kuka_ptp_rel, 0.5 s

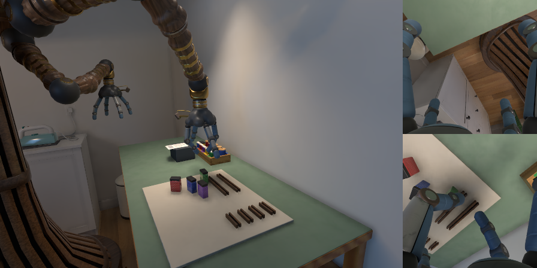R joints 76 95 -126 106 84 -54 54, 536 -543 135, 0 -1 -100, 92 -40 1, 32, tips 0 -26 179, 140 0 163, 0 26 179, -145 0 158. L joints -85 58 94 137 -64 -110 41, 447 139 252, 0 0 -100, 0 -100 0, 195, tips 0 110 179, 110 0 179, 0 -110 179, -110 0 179. Torso joints 454. Base. Camera -55 -1157 409, 67 70 -24, 71 -70 -5

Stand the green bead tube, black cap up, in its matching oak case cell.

R: PTP_REL {A1 4.29, A2 -2.82, A3 -3.49, A4 -2.26, A5 -2.65, A6 2.97, A7 -4.80}
R: GRIP(33.0)
R: SET_index({index_x -1.5, index_y 0.0, index_z 1.2})
L: PTP_REL {A1 -0.35, A2 -0.43, A3 1.21, A4 -0.50, A5 1.23, A6 0.62, A7 0.55}
SET_torso({t1 8.5})
